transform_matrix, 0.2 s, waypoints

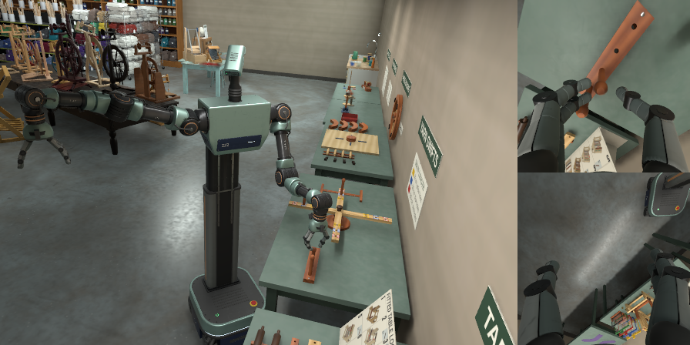R 262 -812 595, 0 0 -100, 0 100 0, 126, tips 0 -75 146, 12 74 147, -12 74 147. L 538 218 140, 0 0 -100, 13 99 0, 35, tips 0 27 145, 12 -25 146, -12 -25 146. Base. Camera 1659 -660 1170, -81 40 -43, 43 90 5
right matrix: -1.000 -0.001 -0.001 0.262 -0.001 1.000 0.000 -0.812 0.001 0.000 -1.000 0.595; gripper: 0.126; thumb: 0.000 -0.075 0.146; index: 0.012 0.074 0.147; middle: -0.012 0.074 0.147
left matrix: -0.991 0.134 0.001 0.538 0.134 0.991 -0.002 0.218 -0.002 -0.002 -1.000 0.140; gripper: 0.035; thumb: 0.000 0.027 0.145; index: 0.012 -0.025 0.146; middle: -0.012 -0.025 0.146
base: 0.000 0.000 0.000

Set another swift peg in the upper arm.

right matrix: -1.000 0.000 -0.001 0.262 0.000 1.000 0.000 -0.812 0.001 0.000 -1.000 0.595
left matrix: -0.991 0.134 0.003 0.538 0.134 0.991 -0.001 0.217 -0.003 -0.001 -1.000 0.130; gripper: 0.025; thumb: 0.000 0.022 0.145; index: 0.012 -0.021 0.146; middle: -0.012 -0.022 0.146
